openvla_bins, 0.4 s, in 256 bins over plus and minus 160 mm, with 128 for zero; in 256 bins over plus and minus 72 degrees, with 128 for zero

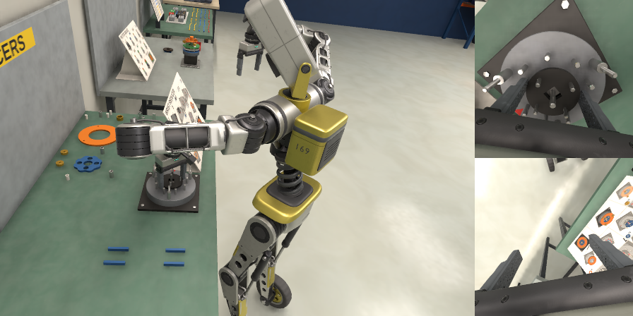R 48 -383 1399, -12 82 57, -66 36 -66, 110. L -239 81 1179, -12 82 56, -71 32 -62, 83. Base. Camera 824, 12 -82 -56

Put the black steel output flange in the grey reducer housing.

128 128 128 128 128 128 255 127 134 132 128 128 128 170 128 128 128
